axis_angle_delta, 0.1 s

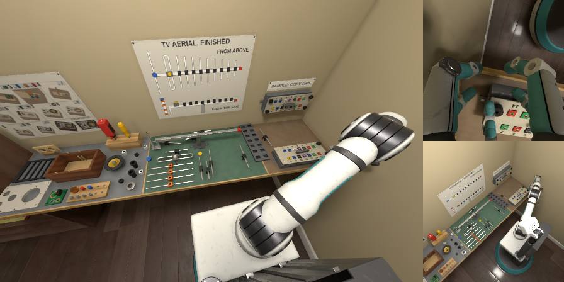R 279 -624 70, 0 0 -100, 69 72 0, 66, tips 0 -40 147, 38 -12 146, 24 33 147, -31 29 146, -38 -12 147. Base. Camera 16 164 758, 63 -14 -77, -23 -97 0

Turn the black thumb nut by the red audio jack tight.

position: 0.1 1.4 0.0; rotation: 0.32 0.40 0.86 0.5; gripper: 6.1; thumb: 0.0 0.0 0.0; index: 0.0 0.0 0.0; middle: 0.0 0.0 0.0; ring: 1.0 -0.1 -0.1; little: 0.0 0.0 0.0
base: 0.0 0.0 0.0
